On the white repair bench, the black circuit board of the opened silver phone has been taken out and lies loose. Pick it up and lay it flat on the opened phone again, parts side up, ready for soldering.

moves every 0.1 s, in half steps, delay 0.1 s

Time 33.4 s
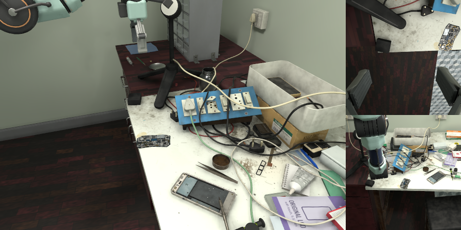C534 R473557430500600500528500404096e409521395

hold
R502504485499502498500
R506508463501506496500
R510516435502510493500
R515522416502512491500
R516530404501514489500
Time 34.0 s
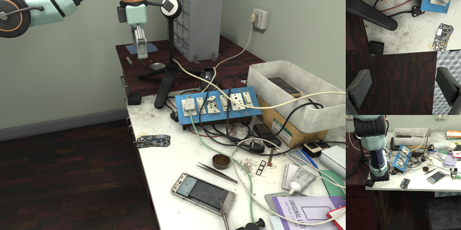C534 R475559421503600501523500403096e407522392

R516536406499514490500
R514544406499514490500
R515550410501514489500
R513556423501514489500
R511560438499514490500
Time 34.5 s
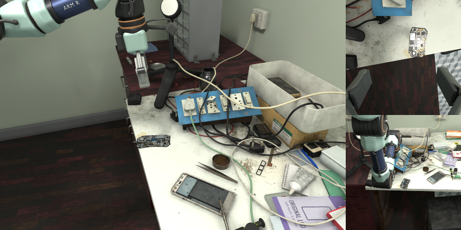C534 R479570398512599502511501401096e399525385

R506556457500510492500
R504548472500508492500
R502532487
hold
hold
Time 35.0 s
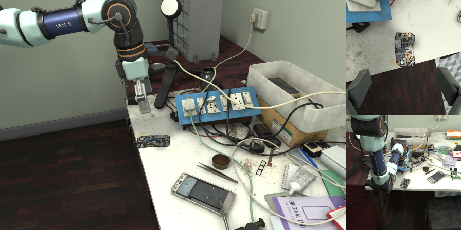C534 R481582389517599501504501400096e395525383

R500500500
hold
R500506500
R500518500e500518500
R500534500e500536500
R500548500e500546500
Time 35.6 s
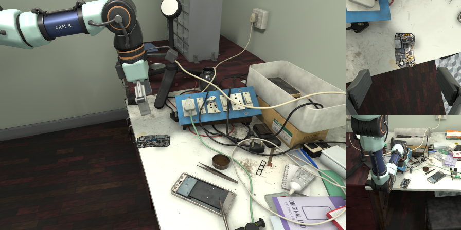C534 R481583389517598501504500400096e394526383

R500554500e502544499
R502548499e502542499
R502542499e500542500
R500542500e500544500
R498540501e500544500
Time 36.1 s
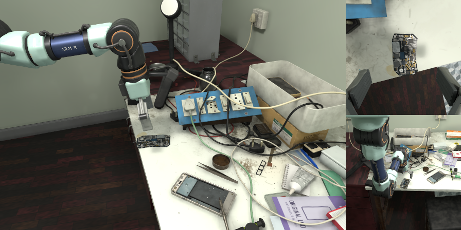C534 R481596389517598501504500400096e394537383

R498530501e500544500
hold
hold
hold
hold
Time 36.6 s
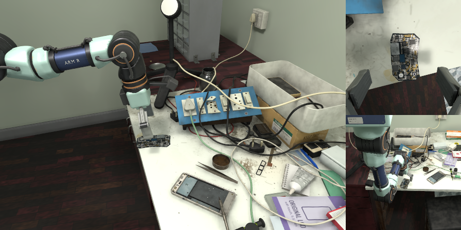C534 R481601389517598501504500400096e394545383

R500502500
R502504499500500500476
R510516497
R515528496
R517538495
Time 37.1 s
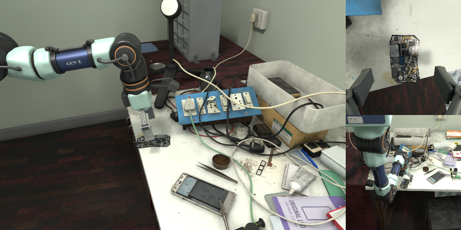C534 R482604389517598501504500400085e395545383

R512540497
R506532498
R502520499
R500512500
R500506500
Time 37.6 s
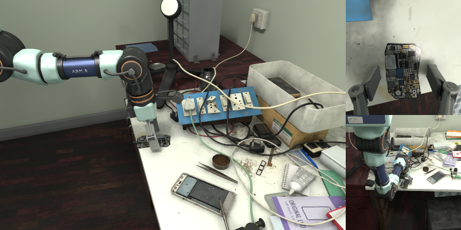C534 R484611388517599501504500400072e398545383

hold
hold
R500500500500498500484
hold
R500500500500500500500
hold
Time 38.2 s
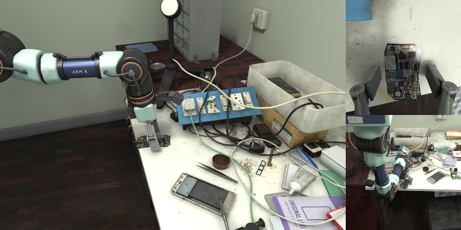C534 R484612388517598501505500400066e398545383

R499504502
hold
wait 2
R499486498500506500500
R504470491500514500500
R513454467500522500500
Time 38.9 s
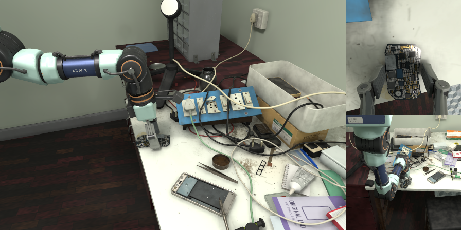C534 R484610388517598500502500400057e398545383

R524452445500528500500
R533462422500532500500
R540474407500536500500
R542490400498538501500
R540500401498538501500
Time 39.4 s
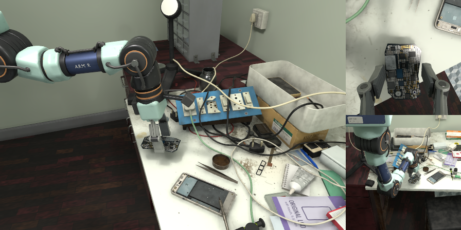C534 R491601370517598496475501403057e404544381

R538510408498536501500
R534518415498532501500
R527520436498524501500
R520518453499518498500
R509512474499512498500
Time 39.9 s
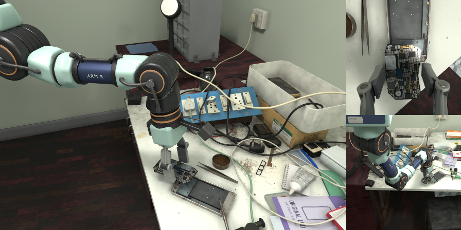C534 R500604350514599492450500414057e417540374

hold
R500500500
hold
R503500497
R516506489498498501500
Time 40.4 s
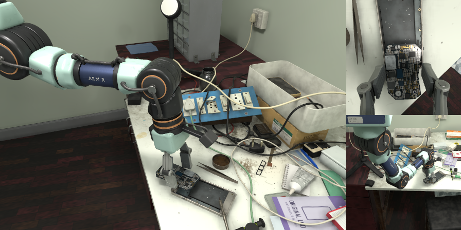C534 R501605348515598491446500416057e419539373

R530512481
R541514476500498500500
R541512476
R539508476500498500500
R536506479
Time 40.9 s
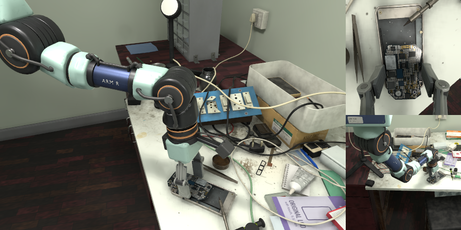C534 R509608343514599491448500415057e428534370

R527504484499498498500
R518504489
R509504495
R506504498
R502504499
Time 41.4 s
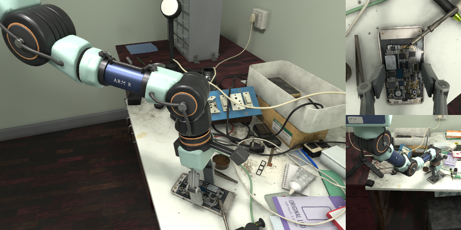C534 R514609339515598491448500414057e436529367

hold
hold
R500502500500500500515
hold
hold
hold
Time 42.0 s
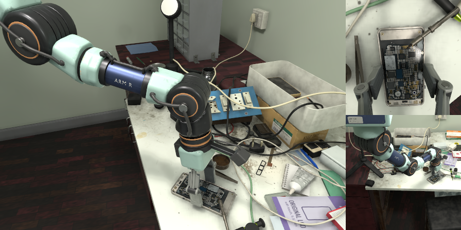C534 R514610339515598491448500414068e436528366

R498498501500500500508
R498482501
R494464502500500500519
R486444508
R473434516
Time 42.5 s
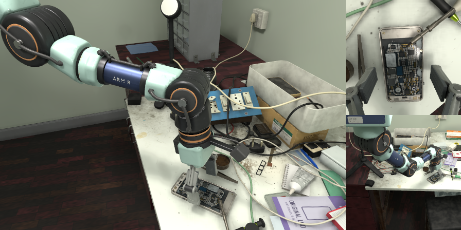C534 R514606340515598491449500414085e434530367

R459434524
R452440529
R453454530
R462468526
R479484514
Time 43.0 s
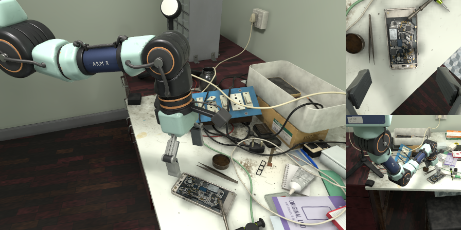C534 R504591345516598491448500414096e422538372

R489494505
hold
hold
hold
hold
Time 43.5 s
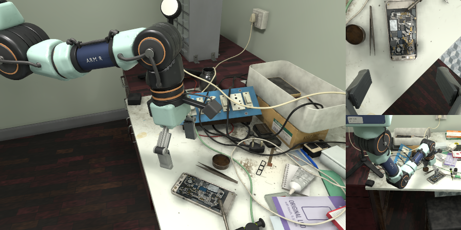C534 R501588347515598491449500414096e419539373

hold
hold
hold
hold
hold
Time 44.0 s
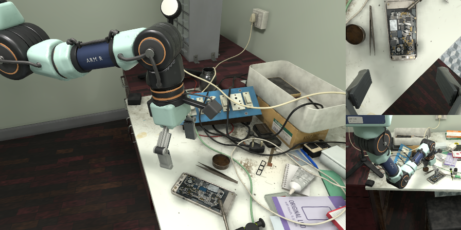C534 R501588347515598491449500414096e419539373

done
